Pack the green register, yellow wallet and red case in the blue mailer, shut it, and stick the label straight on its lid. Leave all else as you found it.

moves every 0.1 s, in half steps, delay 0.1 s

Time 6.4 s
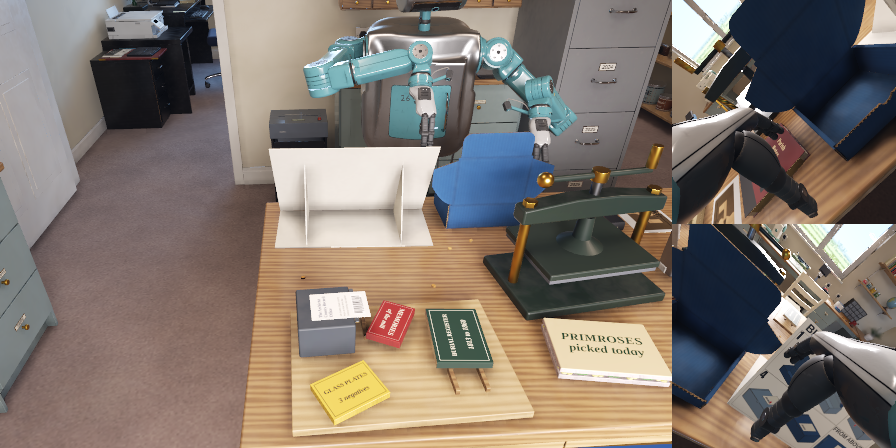C532 R560634570500600500497500400096t515488623i521606624m504606625e490602605 L642660579500600500503500600096t515512623i521394624m504394625e685649649

hold
Rt500499499i500502499
Rt500492497i500509496m500505498
Rt498485492i500514492m500514492
Rt499480488i500521487m500516489
Rt500484487i500518485m500515488
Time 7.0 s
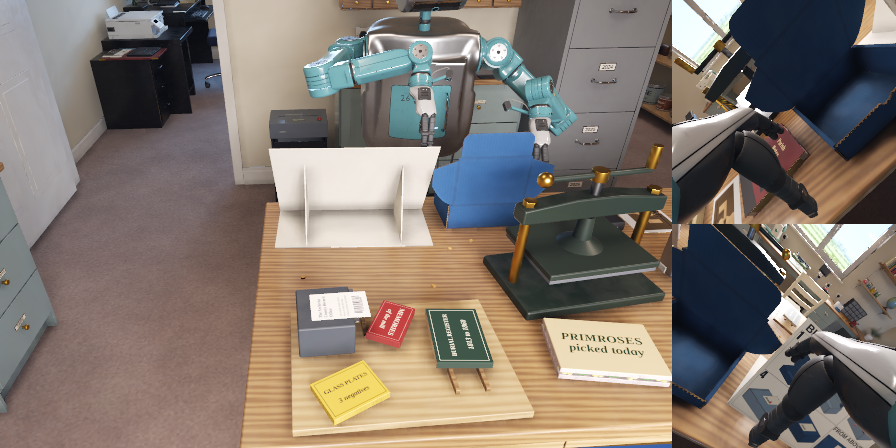C532 R560634570500600500497500400096t515480620i521611622m504612623e490602605 L642660579500600500503500600096t515512623i521394624m504394625e685649649

Rt499490491i500513488m500512490
Rt501496494
hold
Rt501500500i500499501m500499501 Lm500501500
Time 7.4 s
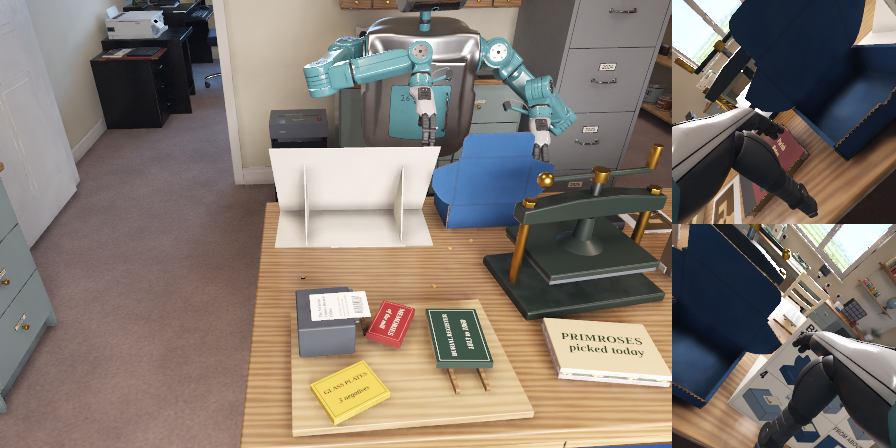C532 R560634570500600500497500400096t514464607i521629608m504629609e490602605 L642660579500600500503500600096t515512623i521394624m504394625e685649649

R492496498497498499500t500506506i500492506m500493506 L499492503498504501500t500496501i500505501m500505500
R479488495492496498500t500512510i500487510m500488510 L495478506495508503500
R459474490483492497500t500511509i500487510m500488510 L490456514491516504500t500496501i500505501m500505500
R438462485477488494500t500509506i500489507m500489507 L487434519487524506500t500494500i500505500m500505500
